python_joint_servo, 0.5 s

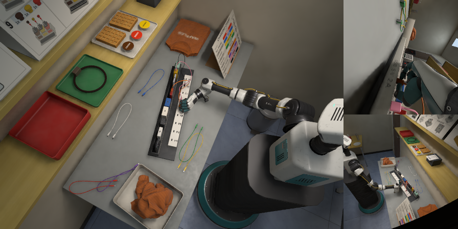R joints 19 35 57 112 -63 -162, 550 -368 56, 91 12 -40, -7 99 13, 5, tips 19 32 107, 20 59 108, 7 45 63, -10 43 56, -22 42 51. Torso joints 441. Base. Camera 488 352 1352, 7 -45 -89, -98 -18 2
arm.servo_j([0.326, 0.619, 0.993, 1.961, -1.096, -2.834])
arm.gripper.move(0.005)
arm.move_thumb(0.019, 0.032, 0.107)
arm.move_index(0.020, 0.059, 0.108)
arm.move_middle(0.007, 0.045, 0.063)
arm.move_ring(-0.010, 0.043, 0.056)
arm.move_little(-0.022, 0.042, 0.051)
torso.move(0.441)
base.move(0.000, 0.000, 0.000)

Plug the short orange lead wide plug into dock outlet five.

arm.servo_j([0.328, 0.619, 0.991, 1.961, -1.097, -2.834])
arm.gripper.move(0.014)
arm.move_thumb(0.018, 0.027, 0.106)
arm.move_index(0.018, 0.067, 0.107)
arm.move_middle(0.007, 0.044, 0.070)
arm.move_ring(-0.010, 0.042, 0.061)
arm.move_little(-0.022, 0.041, 0.055)
